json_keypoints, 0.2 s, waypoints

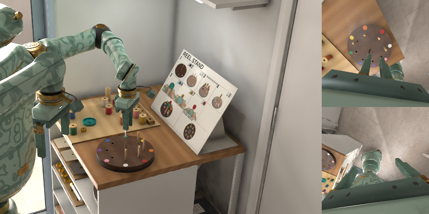R 376 -168 366, 0 0 -100, 0 -100 0, 110. L 383 325 154, 2 0 -100, 0 -100 0, 24. Base. Camera 979 -1145 1086, -27 84 -47, 94 33 5
{"right": {"points": [375.7, -168.3, 485.9, 375.7, -103.1, 366.0, 375.7, -233.1, 365.8]}, "left": {"points": [380.2, 325.2, 274.3, 382.8, 303.1, 154.3, 382.9, 346.7, 154.2]}, "base": [0.0, 0.0, 0.000]}

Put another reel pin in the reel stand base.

{"right": {"points": [375.4, -167.4, 485.9, 375.3, -102.4, 365.9, 375.3, -232.4, 365.9]}, "left": {"points": [366.8, 376.8, 273.8, 366.8, 354.9, 153.8, 366.8, 398.6, 153.8]}, "base": [-0.3, -0.1, 0.000]}
